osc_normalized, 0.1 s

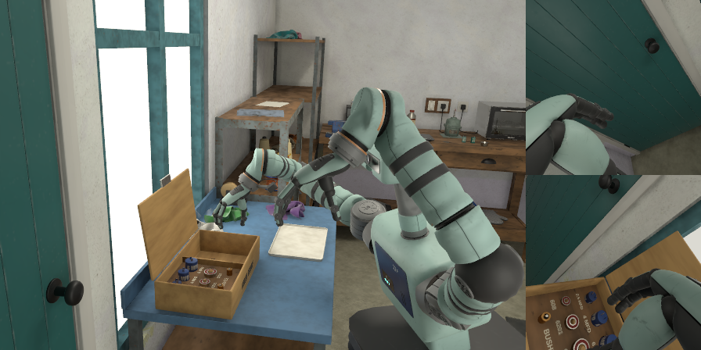R 536 -243 244, 0 -1 -100, 98 17 0, 52, tips 12 7 105, 18 72 106, 3 72 105. L 466 297 476, 0 -1 -100, -100 0 0, 81, tips 13 10 103, 18 -89 104, 3 -90 105. Base. Camera 670 988 758, -17 -94 -28, -99 17 3

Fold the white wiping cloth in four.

[-0.002, -0.006, -0.001, 0.004, -0.001, 0.000, -0.31, 0.000, 0.000, 0.000, 0.000, 0.000, 0.000, 0.000, 0.000, 0.000, -0.002, -0.007, 0.003, 0.000, 0.000, 0.000, -1.00, 0.000, 0.000, 0.000, 0.000, 0.000, 0.000, 0.000, 0.000, 0.000, -0.017, -0.114, -0.023]
